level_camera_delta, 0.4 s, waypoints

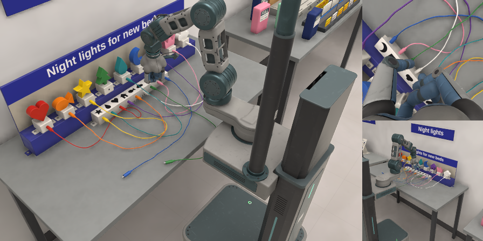R -125 942 1301, -4 98 18, -54 13 -83, 18, tips 0 -39 158, -16 0 127, 0 -2 144, 22 0 96. Base. Camera 1056, 0 67 74, 100 0 0

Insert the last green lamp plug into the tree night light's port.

R537515338495458494485t500500500i499500500m500492493r501500502 B500500500
